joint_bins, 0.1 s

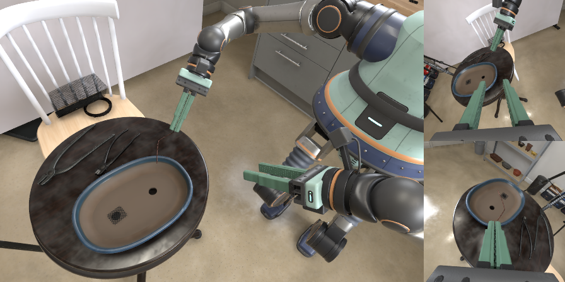R joints 4 64 0 119 -116 57 -12, 495 -324 132, 71 29 -65, 54 -81 23, 1. L joints 62 18 -48 94 -99 70 -42, 484 -78 221, 13 -81 -57, -95 6 -29, 35. Torso joints 267. Camera 754 40 655, -45 -41 -79, -75 66 8

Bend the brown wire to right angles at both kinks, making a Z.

139 127 119 126 136 131 114 1 132 119 125 111 129 126 117 87 128
